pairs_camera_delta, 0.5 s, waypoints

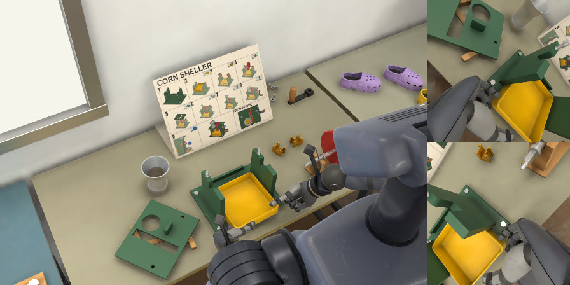R 191 182 1426, -84 48 24, 31 7 95, 48, tips 15 1 125, 15 85 126, 6 43 74, -10 40 66, -21 39 60. L 74 247 1377, 55 -28 79, 75 -24 -61, 47, tips 15 -2 125, 16 -84 126, 6 -44 74, -10 -40 66, -22 -39 60. Base. Camera 2071, 1 -65 -76

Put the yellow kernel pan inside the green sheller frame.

R: position x=-10 y=+14 z=-12 rotation rx=+0.0 ry=-0.1 rz=+0.0 grip=+3 thumb thumb_x=+0 thumb_y=+0 thumb_z=+0 index index_x=+0 index_y=+5 index_z=-1 middle middle_x=+0 middle_y=+0 middle_z=+0 ring ring_x=+0 ring_y=+0 ring_z=+0 little little_x=+0 little_y=+0 little_z=+0 | L: position x=+21 y=-1 z=+1 rotation rx=+0.1 ry=+0.1 rz=+0.0 grip=+3 thumb thumb_x=+0 thumb_y=+0 thumb_z=+0 index index_x=-1 index_y=-6 index_z=+0 middle middle_x=+0 middle_y=+0 middle_z=+0 ring ring_x=+0 ring_y=+0 ring_z=+0 little little_x=+0 little_y=+0 little_z=+0
